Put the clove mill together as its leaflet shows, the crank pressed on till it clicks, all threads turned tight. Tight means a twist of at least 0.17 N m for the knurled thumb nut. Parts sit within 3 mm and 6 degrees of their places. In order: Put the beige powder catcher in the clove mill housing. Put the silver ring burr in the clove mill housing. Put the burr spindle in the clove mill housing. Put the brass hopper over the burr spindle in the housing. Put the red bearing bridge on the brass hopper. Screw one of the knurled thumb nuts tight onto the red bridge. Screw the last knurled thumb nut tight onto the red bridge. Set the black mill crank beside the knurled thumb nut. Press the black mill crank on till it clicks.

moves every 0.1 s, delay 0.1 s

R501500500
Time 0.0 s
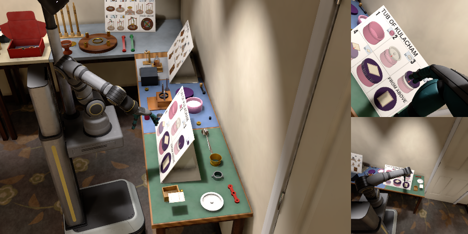C538 R469742550500600500596500530080t513490603i520589604m505590605e385692589

hold
Ri501500500
Rm501500500
Ri502500500m502500500
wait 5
B499496498
B498486494
B496473489
B494460484
B492449479
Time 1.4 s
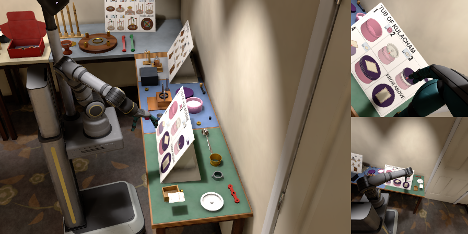C538 R469742541500600500596500527080t513490603i520589604m505590605e386692579

B490441476
B490437474
B489436474
B490438475
B491443477
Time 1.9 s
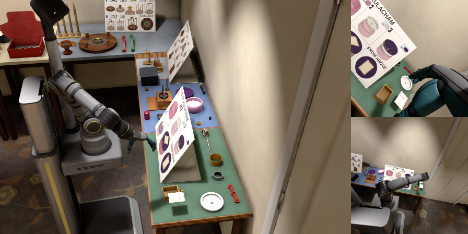C538 R468742507500600500598500520080t513490603i520589604m505590605e388692554

B493452480
B494463485
B496477490
B498489496
B501492499
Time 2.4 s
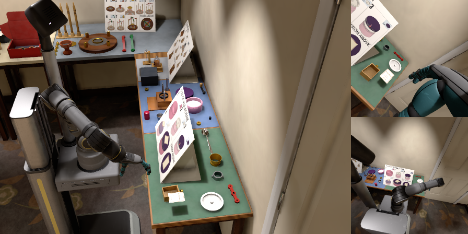C538 R464742478500600501599500513080t513490603i520589604m505590605e388692531

B502485501
B503474501
B504462501
B506453500
B506445500
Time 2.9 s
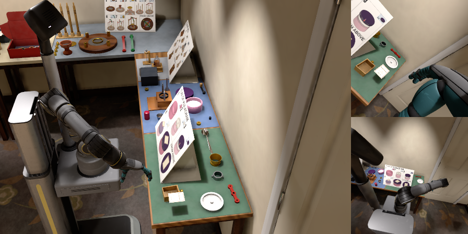C538 R467742467500600500599500514080t513490603i520589604m505590605e391692516

B507439501
B507433501
B508430501
B508429501
B508430501
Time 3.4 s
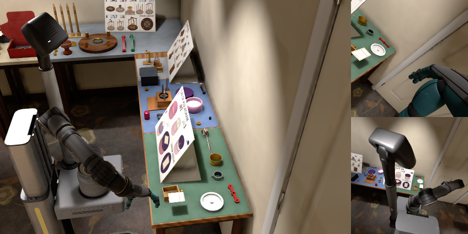C538 R476742435500600500599500514080t513490603i520589604m505590605e400692483

B507433501
B507437501
B506443501
B506451501
B505460501
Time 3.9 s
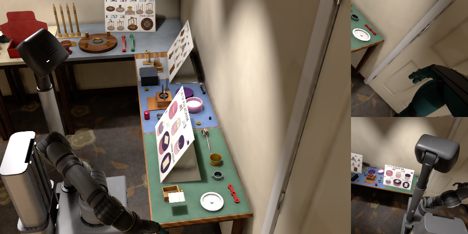C538 R484742403500600500599500514080t513490603i520589604m505590605e408692453

B503470500
B502481500
B501492500
hold
hold
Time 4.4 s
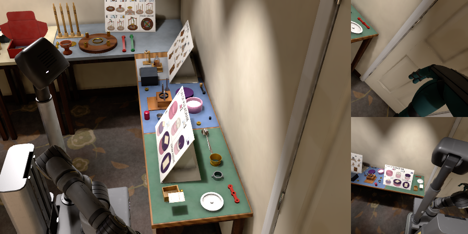C538 R487742392500600500599500514080t513490603i520589604m505590605e410692444

hold
hold
hold
hold
R508499511502496500500t500504501i500493501m500495500
R515499524504491501500
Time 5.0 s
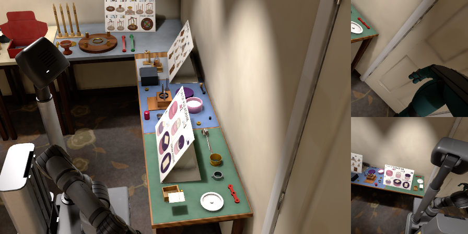C538 R487742393500600500599500514080t513490603i520588604m505589605e410692444

R522499540506485502500t500505501m500495500
R526499550507482502500i500499500m500499500
R526500557507480503500t500511502i500496501m500496501
R526501560508479503500t500502500i500499500m500498500
R524503561508479504500t500507501i500497500m500496500
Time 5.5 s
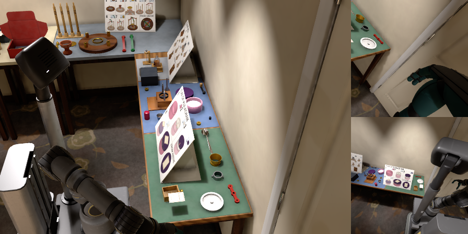C538 R497742413496600509593500538069t513499605i520580606m505583606e414691442

R523504561508479504500t500515501i500492501m500492500
R521507561507479504500t500497499i500502500m500500499
R520509561507479505500
R519512561507479506500m500504500
R519514561507479506500
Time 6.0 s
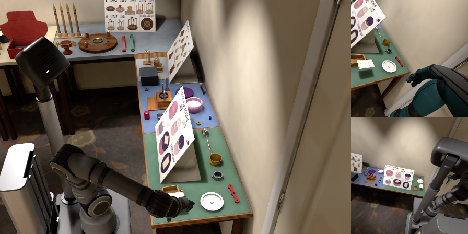C538 R506744440485597517575501566068t513500605i520580606m505581605e427688445

R517516561506479506500
R517518561505479506500
R515523560505479507500
R514526559505479507500
R512530557505479508500e542523538
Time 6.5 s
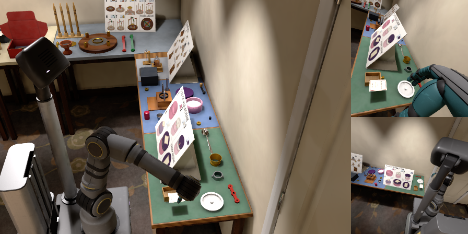C538 R513752467469594517550501587071t513497604i520581606m505582605e451691469

R510531556504479508500e538526534
R509535555503479508500
R508537554503480508500
R507539552502480508500
R505541551502480508500
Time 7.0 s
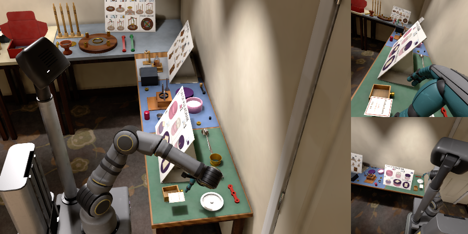C538 R518767492453588508519501598071t513497604i520581606m505582605e467704482

R504544548501479508500
R503546546501480508500e529548522
R501547542500481508500
R500545537500482507500
R499540526499487505500
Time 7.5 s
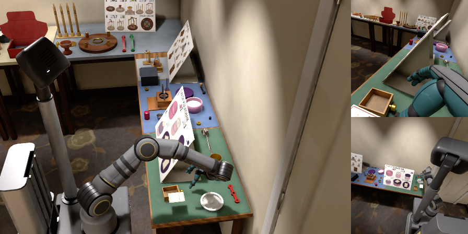C538 R519787513442581492487500599071t513497604i520581606m505582605e480726491

R500533515500492502500
R500520506
R500509502
R500501500500500500500
hold
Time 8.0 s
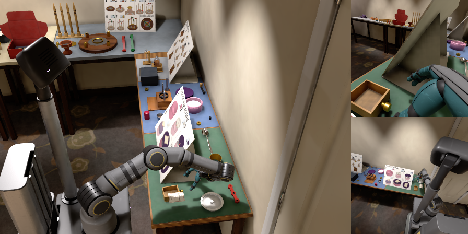C538 R519798518440579486477500597071t513497604i520581606m505582605e483734492

hold
R493505495500501500500
R485511492500502500500
R480514490500502500500
R480514492e490491509
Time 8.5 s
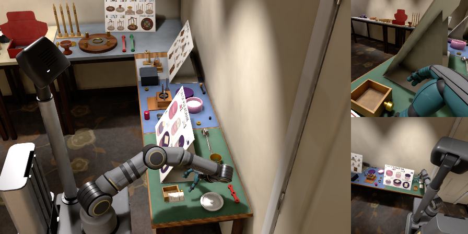C538 R515800517440579487479500598071t513497604i520581606m505582605e481731493

R482514493e491494508
R482514494e492496508
R483514494
R484513495
R489508497
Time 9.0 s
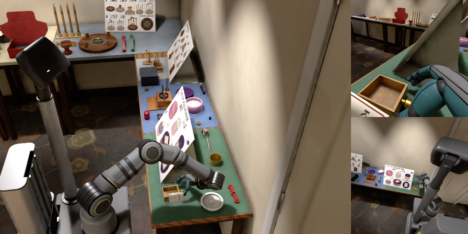C538 R508806514440579487479500598071t513497604i520581606m505582605e478729496

hold
R499500499
R500500499
hold
Rt500503500i500499500m500498500
R500499499499501500500t500505500i500496500m500495500
Rt500505500
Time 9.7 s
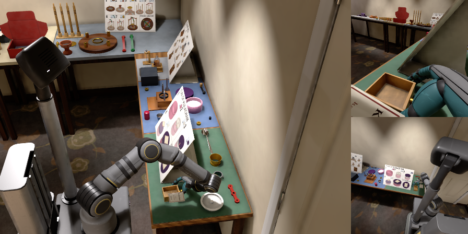C538 R505808514440579487479500598069t513499604i520580606m505580605e477729496

Rt500505500i500497500m500495500
R500500500501500500500t500505500i500497500m500495500
R500500500501499500500t500505500i500497500m500495500
Rt500505500i500497500m500495500
Rt499500500i500497500m501500500
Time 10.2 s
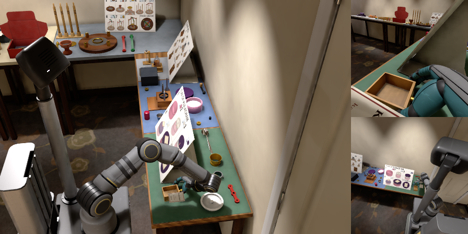C538 R505808514440579487479500598056t513505604i520575606m505574605e477728496

Rt500499500i500497500m500501500
Ri500497500
Rt500506500i500499500m500497500
Rt501519499i500494500m500491499
Rt501530495i499488499m500486497
Rt502531494i499486499m499485497
R502498500t502531493i499484498m499483496
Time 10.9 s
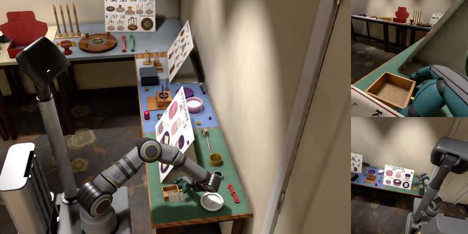C538 R505808514440579487479500598052t513508605i520573606m505573605e477729496

R508490502
R515480505
R520472508
R522468509500501500500
R522467508500504500500
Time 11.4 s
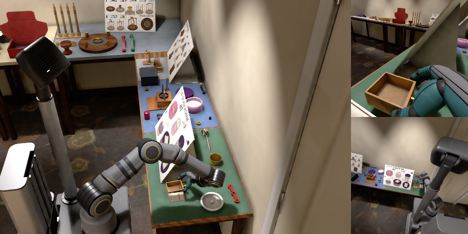C538 R511800516440579487479500598052t513508604i520572605m505572605e479728494

R519466505500508500500e501493494
R509465500500513500500
R498463494500518500500
R487464488500521500500
R481466484500523500500
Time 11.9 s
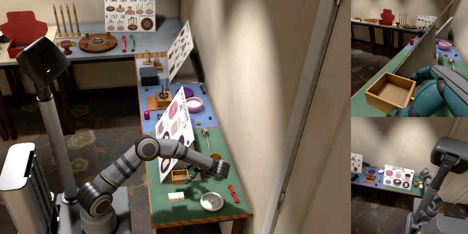C538 R514785516439579500500501600052t513508604i520572605m505572605e474717491

R475469483500523500500
R472471483500522500500e458456483
R470472483500522500500e454458477
R469473484500522500500
R468473486500522500500
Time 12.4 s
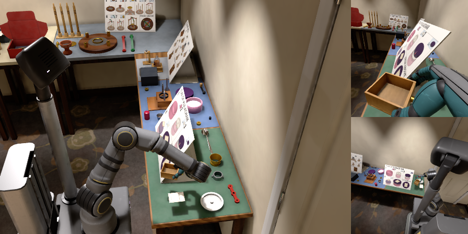C538 R502772510443579521535500594052t513508604i520572605m505572605e455697482

R467474489500522500500
R470475496500521501500
R474477503500520501500
R485480514500519500500
R496484523500518499500
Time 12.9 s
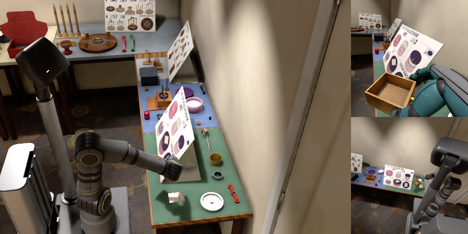C538 R489762510452579538563501577052t513508604i520572605m505572605e433688447

R505490526500516499500
R508495522500513500500
R506498513501508500500
R503499506501504500500
hold
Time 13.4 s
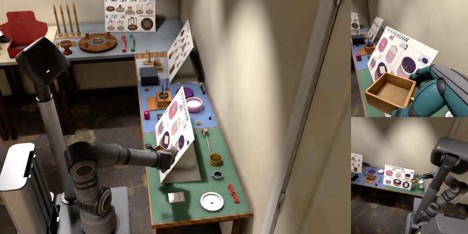C538 R491759519460579546576500565052t513508604i520572605m505572605e431689444

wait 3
R501500499
R502499499
hold
R501499499
hold
hold
